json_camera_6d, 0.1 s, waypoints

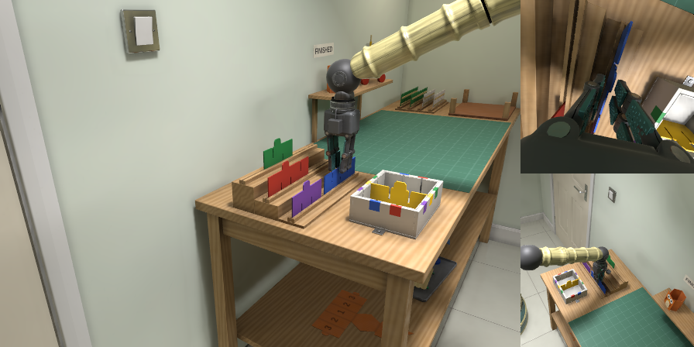R 217 -27 1083, 3 93 35, 80 19 -56, 20. Camera 441, -3 -93 -35
{"arm": {"position": [0.217, -0.027, 1.083], "rotation": [0.594, -0.303, 0.745, 0.804, 0.188, -0.564], "gripper": 0.020}}

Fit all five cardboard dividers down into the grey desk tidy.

{"arm": {"position": [0.217, -0.025, 1.084], "rotation": [0.602, -0.304, 0.738, 0.797, 0.180, -0.576], "gripper": 0.000}}
